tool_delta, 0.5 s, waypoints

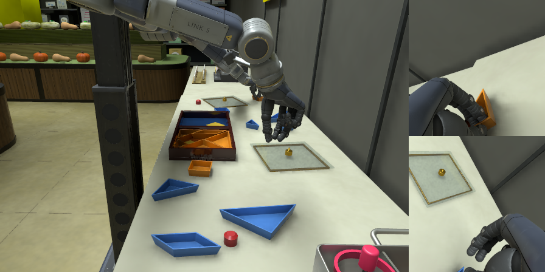R 166 249 646, -7 100 -6, 82 9 56, 14, tips 15 32 124, 23 61 126, 7 61 125, -10 40 66, -22 39 59. L 320 424 1738, 21 96 15, -78 26 -57, 0, tips 15 -42 124, 23 -53 126, 7 -54 125, -10 -40 63, -21 -40 57. Base. Camera 445, 0 36 93, 100 -1 0

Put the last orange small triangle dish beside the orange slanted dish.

R500500500500500500499t500500499i500499499m500500500r500500500l501500500 L501493477t506459476i495521489m497519488r500500495l500500497
